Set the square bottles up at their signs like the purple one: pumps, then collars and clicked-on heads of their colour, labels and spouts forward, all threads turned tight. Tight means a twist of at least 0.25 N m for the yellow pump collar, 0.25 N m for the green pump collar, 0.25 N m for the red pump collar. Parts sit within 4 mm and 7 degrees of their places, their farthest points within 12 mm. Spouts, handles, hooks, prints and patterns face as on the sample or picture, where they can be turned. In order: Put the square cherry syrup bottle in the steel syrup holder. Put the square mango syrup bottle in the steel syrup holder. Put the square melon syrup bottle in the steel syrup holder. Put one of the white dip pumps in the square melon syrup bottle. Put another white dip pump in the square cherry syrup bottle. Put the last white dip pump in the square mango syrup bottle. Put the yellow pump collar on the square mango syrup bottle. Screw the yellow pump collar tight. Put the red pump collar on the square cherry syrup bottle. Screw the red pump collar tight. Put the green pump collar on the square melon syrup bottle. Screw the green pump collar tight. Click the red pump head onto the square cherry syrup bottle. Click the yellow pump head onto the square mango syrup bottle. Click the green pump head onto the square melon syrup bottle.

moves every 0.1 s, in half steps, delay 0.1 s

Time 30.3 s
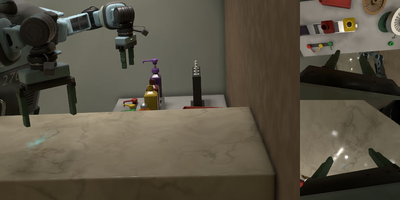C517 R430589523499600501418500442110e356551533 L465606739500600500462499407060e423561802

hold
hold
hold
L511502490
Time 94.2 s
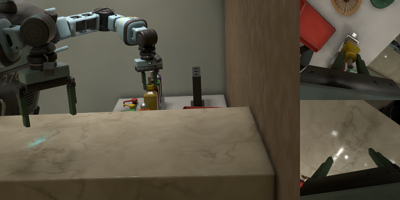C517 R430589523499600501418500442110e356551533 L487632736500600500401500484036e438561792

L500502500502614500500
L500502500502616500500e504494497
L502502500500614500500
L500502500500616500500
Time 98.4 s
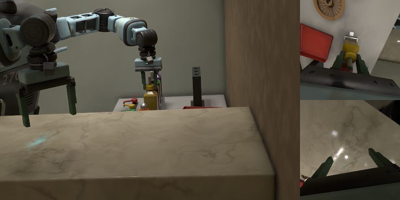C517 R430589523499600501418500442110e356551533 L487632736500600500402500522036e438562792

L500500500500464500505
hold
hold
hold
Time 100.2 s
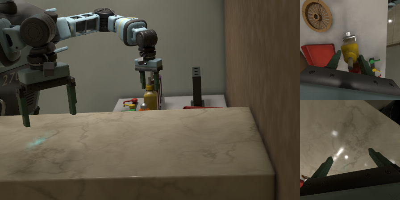C517 R430589523499600501418500442110e356551533 L487632736500600500415500552054e438562792

L500468500
L500438498
L497418496500498500500
L490428483500486500500
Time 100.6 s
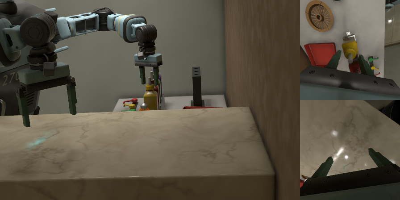C517 R430589523499600501418500442110e356551533 L487625736501600500415500552054e437561793

L481452464500474500500
L469486434502464500500
L457514407500456500500
L449528394500452500500e552484450
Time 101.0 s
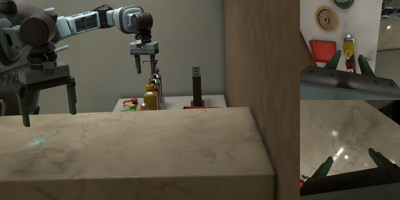C517 R430589523499600501418500442110e356551533 L483614727501600500407501536054e440558791

L447530392500450500500e558482435
L446530390500448500500e562488423
L446530390498448500500e561494413
L446530388498448498500e558496407
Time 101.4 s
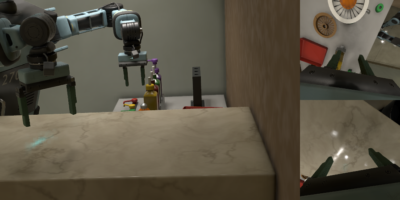C517 R430589523499600501418500442110e356551533 L472620704500600501400500500054e452555777

L448530390498448498500e552500398
L446530390498448500500e547504386
L446530390498448500500e540508377
L448528390498448498500
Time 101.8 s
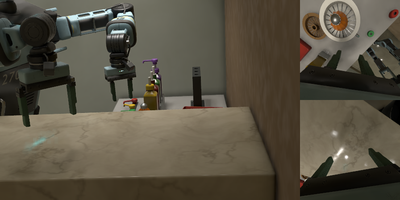C517 R430589523499600501418500442110e356551533 L460627679500600501407501462054e464555753

L448528388498448498500
L448528390498448500500
L446530390498448500500e497522377
L448530390498448498500e485522377
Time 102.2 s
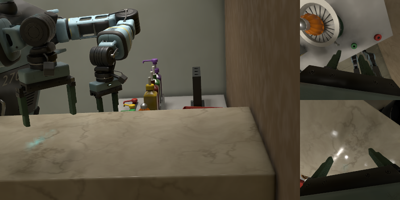C517 R430589523499600501418500442110e356552533 L448634654500600501429501430054e469559725

L449536392498448498500e476530382
L452556404498450498500e469544395
L462574416498450498500e465556410
L474586443498454500500e469562438
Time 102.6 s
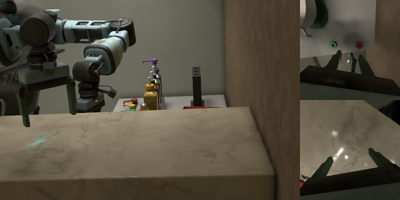C517 R430589523499600501418500442110e356551533 L437643631500600501461501408054e464566699

L485590466498458500500e475560463
L496570486498470498500
L502544498500482498500
L502520500500492500500
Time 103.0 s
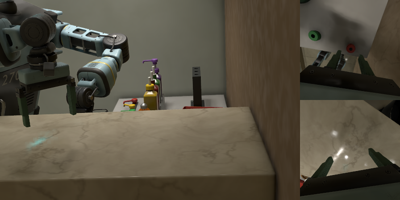C517 R430589523499600501418500442110e356551533 L432660622500600501490501400054e458578689

hold
hold
hold
L502512500498500500500
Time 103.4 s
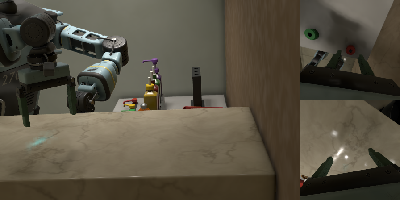C517 R430589523499600501418500442110e356551533 L433663622500600501494501400054e457580689

L504526499
L504542499
L502550498498500502500
L500544498
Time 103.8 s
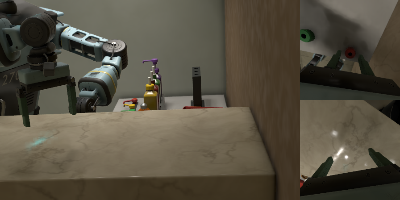C517 R430589523499600501418500442110e356551533 L433670622500600500494500400054e457584689

L500530498
L500516500
hold
hold
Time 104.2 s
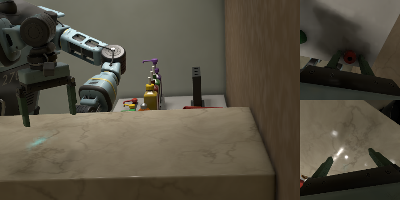C517 R430589523499600501418500442110e356551533 L433675622499600499494499400054e455588689

hold
L500500500500500500479
hold
hold
hold
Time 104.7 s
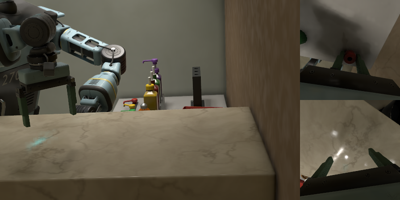C517 R430589523499600501418500442110e356551533 L433675622499600499494499400035e455588689

L500492500e501488496
L500478500500500500496
L503456504500496500500
L506432513500488500500
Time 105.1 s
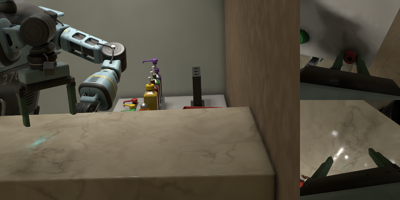C517 R430589523499600501418500442110e356551533 L433672622499600499494499400035e456586689

L515416536500480500500
L525416567500474500500e542444569
L534420586500470502500e543442589
L537424592502468502500e536446596
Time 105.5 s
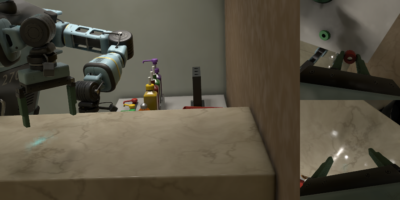C517 R430590523499600501418500442110e356551533 L437654632500600499511499401035e463576699

L537424592502468500500e526450599
L537422592500468500500e517450605
L535422592500468502500e506452604
L537422592502468502500e499454609
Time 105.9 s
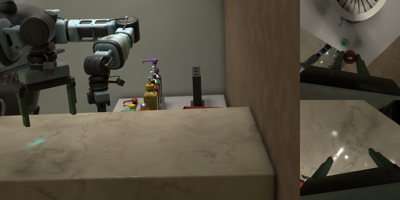C517 R430589523499600501418500442110e356551533 L446637652500600498534499406035e469565721

L537424592502468500500e491458606
L537424590502468500500e483460607
L537426592502468502500e473464611
L539428594500468500500
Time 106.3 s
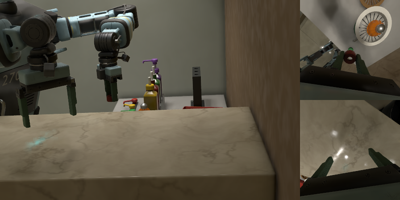C517 R430590523499600501418500442110e356552533 L453622670500600499553499415035e467555745

L540438599500468500500
L543450605502468500500
L545462609502468500500
L546478611500468502500
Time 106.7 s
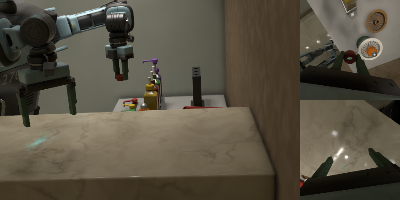C517 R430589523499600501418500442110e356551533 L461608691500600498572499431035e457552769

L548492612500470500500
L548502614502470500500
L546508613502468500500
L548508612500468500500
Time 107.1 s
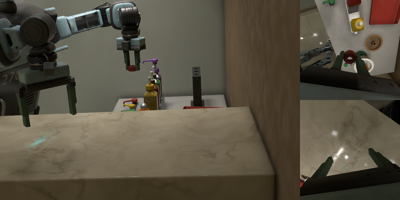C517 R430589523499600501418500442110e356551533 L473606720500600499588500452035e443557788

L548508614500468500500
L548510612500470500500
L547510609502470500500
L542508599502472500500
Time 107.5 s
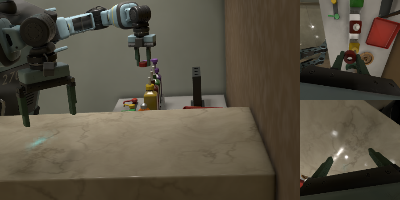C517 R430589523499600501418500442110e356551533 L483608745500600498597500475035e430561798

L533506576502480498500
L521502550500486498500
L511500525500492500500
L505500509
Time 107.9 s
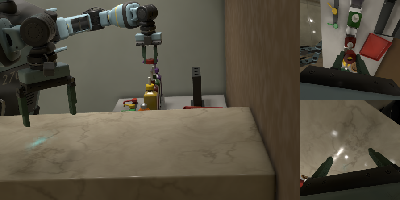C517 R430589523499600501418500442110e356551533 L489609760500600499599499489035e425562801

hold
hold
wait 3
L500502498
hold
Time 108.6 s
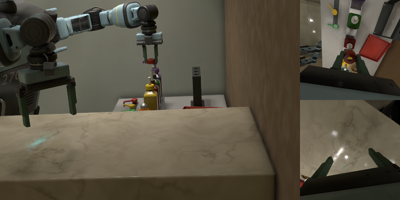C517 R430589523499600501418500442110e356551533 L490609761500600499599500489035e425562801

hold
hold
L498512500
L498526502
L499542504
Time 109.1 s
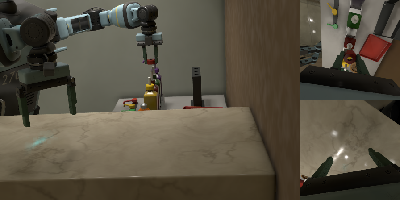C517 R430589523499600501418500442110e356551533 L490609760500600499599500489035e425562801

L499554504
L500550502
L500536500
L500522500
